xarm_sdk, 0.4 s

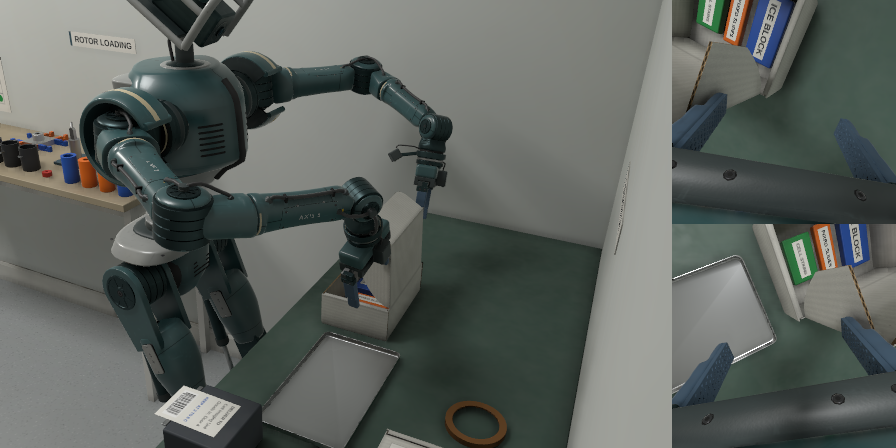R 494 -88 973, -2 35 -94, 12 93 34, 108. L 490 249 968, 1 -33 -94, -17 93 -32, 108. Base. Camera 858 -1064 1592, -37 82 -44, 91 42 3
right.set_servo_cartesian([494.4, -88.1, 973.1, 160.0, -3.2, 173.9])
right.set_gripper_position(838)
left.set_servo_cartesian([489.7, 248.7, 967.7, -161.0, -2.5, -170.6])
left.set_gripper_position(836)
base.move(0.0, 0.0, 0.0)

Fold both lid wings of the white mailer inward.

right.set_servo_cartesian([448.9, -87.3, 950.6, 162.8, -2.6, 174.5])
right.set_gripper_position(850)
left.set_servo_cartesian([443.7, 244.8, 945.8, -163.2, -2.2, -171.7])
left.set_gripper_position(848)
base.move(0.1, 0.0, 0.0)
